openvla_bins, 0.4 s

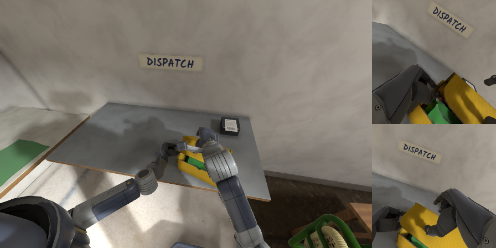R 44 75 568, -27 36 89, 26 -87 43, 40, tips 13 8 124, 15 84 125, 7 43 74, -10 41 66, -22 40 59. L -26 117 660, 80 -3 60, 51 58 -64, 0, tips 15 -35 125, 17 -51 126, 7 -45 62, -10 -43 56, -22 -42 51. Base. Head 10 42. Camera 686, 0 -74 -67

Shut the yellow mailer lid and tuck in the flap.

128 138 138 133 129 127 118 128 129 129 128 128 128 128 128 128 128 128 128 128 128 128 128 128 128 128 128 128 0 128 128 128 128 128 128 128 128 128 128 128 128 128 128 128 128 128 128 128 128
